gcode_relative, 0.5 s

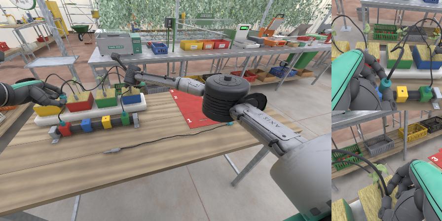R 760 -9 1017, 48 46 -74, 70 -71 2, 0, tips 18 37 106, 19 55 108, 6 44 68, -9 40 60, -21 40 55. L 558 201 1091, 17 -65 -74, -97 -24 -1, 5, tips 18 -33 106, 18 -60 108, 6 -45 63, -11 -43 55, -22 -41 51. Base. Head -16 35. Camera 120 -24 1350, 74 -23 -64, -28 -96 2

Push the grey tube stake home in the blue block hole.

T1 G91 G1 X0.4 Y1.0 Z-15.5
T1 M100 (thumb) 0.2 -2.0 1.0
T1 M100 (index) -0.3 1.6 0.8
T1 M100 (middle) 0.2 -0.2 2.2
T1 M100 (ring) -0.5 1.1 1.8
T1 M100 (little) -0.7 1.3 1.6
T2 G91 G1 X0.0 Y0.0 Z0.0 A0.0 B0.0 C0.0 S0.0
